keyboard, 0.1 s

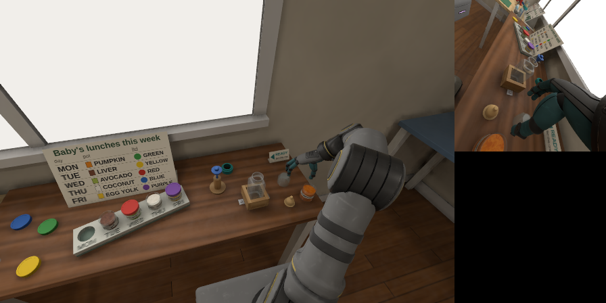R 261 559 472, 0 100 0, -96 0 28, 62, tips 13 2 104, 20 77 105, 6 77 105. Base. Camera 699, 0 69 73, 100 0 0

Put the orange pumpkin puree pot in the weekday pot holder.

> d13 f13 s1 x1
